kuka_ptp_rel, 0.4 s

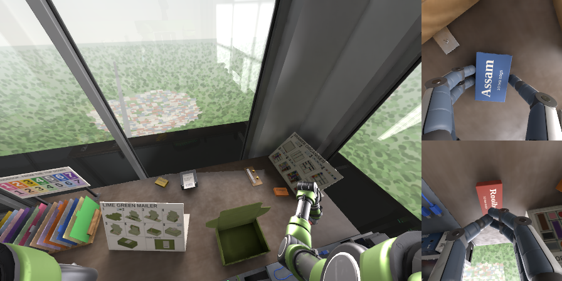R joints 37 15 73 -39 -106 -43, 395 -577 86, 4 -29 -96, 99 12 0, 0, tips 0 -6 144, 12 2 146, -12 2 146. L joints 90 16 62 39 -90 57, 157 689 23, 6 14 -99, 91 -42 0, 56, tips 0 37 145, 12 -36 147, -12 -37 147. Torso joints 762. Base. Camera 115 -1 973, 73 -2 -69, -2 -100 0

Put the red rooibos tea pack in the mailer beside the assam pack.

L: GRIP(36.3)
L: SET_thumb({thumb_x 0.0, thumb_y -7.0, thumb_z -1.5})
L: SET_index({index_x 0.0, index_y 4.6, index_z -0.8})
L: SET_middle({middle_x 0.0, middle_y 4.6, middle_z -0.8})
